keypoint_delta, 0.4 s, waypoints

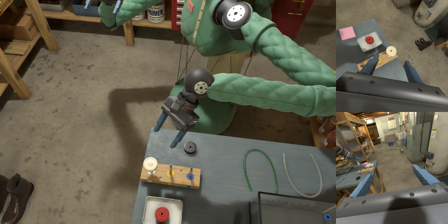R -276 613 936, -20 17 -97, -98 -4 19, 110. L -9 719 409, -47 77 -42, -66 0 75, 70. Camera 1742, 0 82 57, 100 0 0

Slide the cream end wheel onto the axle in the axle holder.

done
